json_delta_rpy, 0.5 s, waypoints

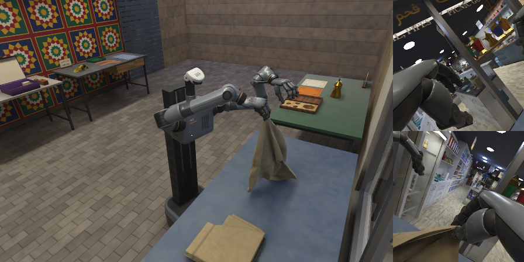R 627 5 511, 29 39 -88, 85 32 42, 0, tips 16 40 124, 24 54 126, 6 51 127, -13 48 120. L 626 191 542, 62 -17 -77, -74 19 -64, 54, tips 17 -10 124, 27 -81 125, 6 -80 125, -16 -83 122. Base. Camera 1268 -963 1071, -67 55 -49, 65 76 -5

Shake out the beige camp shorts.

{"right": {"position": {"x": 2.6, "y": -0.6, "z": 24.4}, "rotation": {"roll": 0.1, "pitch": -0.1, "yaw": 0.0}, "thumb": {"thumb_x": 6.4, "thumb_y": 38.5, "thumb_z": -20.5}, "index": {"index_x": -2.1, "index_y": -22.6, "index_z": -11.3}, "middle": {"middle_x": 0.0, "middle_y": -15.0, "middle_z": -8.1}, "ring": {"ring_x": 0.4, "ring_y": 0.7, "ring_z": -0.1}}, "left": {"position": {"x": -3.9, "y": 7.2, "z": 1.2}, "rotation": {"roll": -0.8, "pitch": 0.2, "yaw": 0.2}, "grip": 0.65, "thumb": {"thumb_x": 0.2, "thumb_y": 2.5, "thumb_z": -0.4}, "index": {"index_x": 0.4, "index_y": -5.5, "index_z": -0.4}, "middle": {"middle_x": 0.0, "middle_y": -6.7, "middle_z": -0.2}, "ring": {"ring_x": -0.9, "ring_y": -3.6, "ring_z": -1.5}}}
